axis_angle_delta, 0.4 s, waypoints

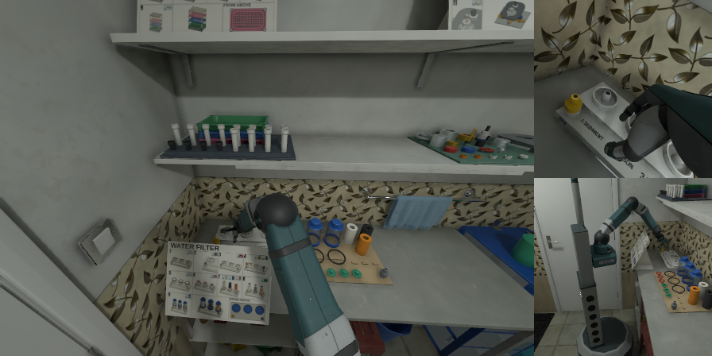R 692 137 122, 4 24 -97, 99 -14 1, 27, tips 15 18 124, 15 75 125, 6 44 74. Base. Camera 27 149 847, 83 -23 -50, -27 -96 0

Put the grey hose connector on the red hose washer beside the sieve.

position: -6.5 -13.3 0.7; rotation: -0.33 0.09 -0.94 9.1; gripper: 2.7; thumb: 0.0 0.0 0.0; index: -0.1 0.0 0.0; middle: 0.0 0.0 0.0
base: 0.0 0.0 0.0
